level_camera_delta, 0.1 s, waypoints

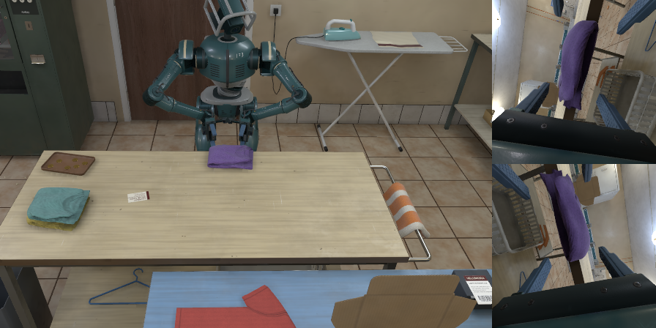R -115 1186 1787, 24 10 -96, 0 -99 -10, 90. L 13 1188 1791, -17 10 -98, -1 99 10, 90. Base. Camera 2050, 2 59 81, 100 -3 0

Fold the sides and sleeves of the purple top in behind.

R500500487500500500500 L501500487500500500500 B500500500
